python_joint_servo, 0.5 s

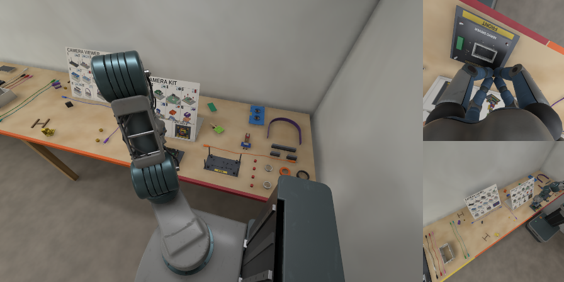R joints 44 12 16 125 0 39 -34, 358 -374 74, 0 0 -100, 93 -37 0, 9, tips 0 -14 157, 13 0 157, 0 14 158, -14 0 157. Torso joints 584. Base. Head -74 50. Camera -39 89 751, 17 -61 -77, -96 -27 0
arm.servo_j([0.763, 0.206, 0.282, 2.185, 0.000, 0.674, -0.586])
arm.gripper.move(0.009)
arm.move_thumb(0.000, -0.014, 0.157)
arm.move_index(0.013, 0.000, 0.157)
arm.move_middle(0.000, 0.014, 0.158)
arm.move_ring(-0.014, 0.000, 0.157)
torso.move(0.584)
base.move(0.000, 0.000, 0.000)
head.move(-1.299, 0.878)

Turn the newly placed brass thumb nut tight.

arm.servo_j([0.939, -0.065, 0.277, 2.193, 0.001, 0.672, -1.707])
arm.move_index(0.014, 0.000, 0.158)
arm.move_middle(0.000, 0.014, 0.157)
arm.move_ring(-0.014, 0.000, 0.158)
